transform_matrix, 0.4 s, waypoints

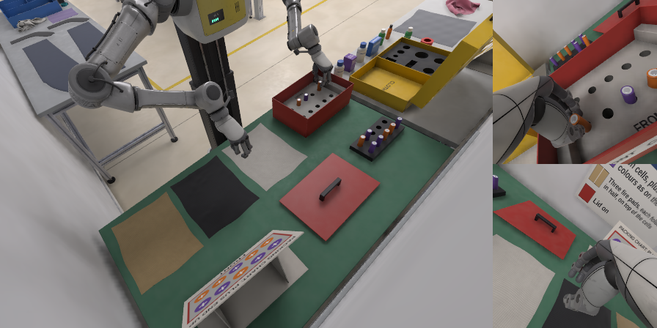R 491 -271 1003, 0 0 -100, 100 1 0, 30, tips 15 27 134, 26 73 135, 6 74 135, -11 43 71. L 369 341 906, 2 -1 -100, -100 -1 -2, 12, tips 16 -36 134, 25 -65 135, 7 -64 135, -11 -46 60. Base. Camera 1033 -598 1727, -52 33 -79, 65 76 -11
right matrix: -0.008 1.000 0.003 0.491 1.000 0.008 -0.004 -0.271 -0.004 0.003 -1.000 1.003; gripper: 0.030; thumb: 0.015 0.027 0.134; index: 0.026 0.073 0.135; middle: 0.006 0.074 0.135; ring: -0.011 0.043 0.071
left matrix: 0.010 -1.000 0.020 0.369 -1.000 -0.011 -0.013 0.341 0.013 -0.020 -1.000 0.906; gripper: 0.012; thumb: 0.016 -0.036 0.134; index: 0.025 -0.065 0.135; middle: 0.007 -0.064 0.135; ring: -0.011 -0.046 0.060
base: 0.000 0.000 0.000

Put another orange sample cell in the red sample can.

right matrix: -0.008 1.000 0.003 0.491 1.000 0.008 -0.003 -0.271 -0.003 0.003 -1.000 1.004; thumb: 0.014 0.027 0.134
left matrix: 0.011 -1.000 0.021 0.369 -1.000 -0.011 -0.013 0.341 0.013 -0.021 -1.000 0.891; gripper: 0.000; thumb: 0.014 -0.057 0.126; index: 0.023 -0.050 0.129; middle: 0.006 -0.058 0.132; ring: -0.011 -0.046 0.061
